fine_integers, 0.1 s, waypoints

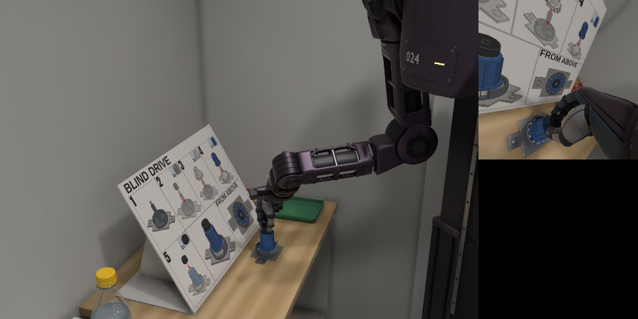R 241 -348 75, 1 0 -100, -10 -100 0, 18, tips 13 23 104, 20 54 105, 5 54 105, -9 36 47, -18 35 42. Base. Camera 728 666 674, -36 -86 -36, -92 39 -2
24094,-34835,7454,31345,-1539,86,1825,1262,2347,10413,2018,5448,10507,480,5416,10506,-863,3564,4670,-1837,3517,4237,0,0,0

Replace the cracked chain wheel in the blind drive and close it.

24107,-34831,7427,31369,-1177,55,312,1264,2648,10313,2019,5251,10408,481,5215,10406,-894,3502,4734,-1782,3424,4321,12,6,1
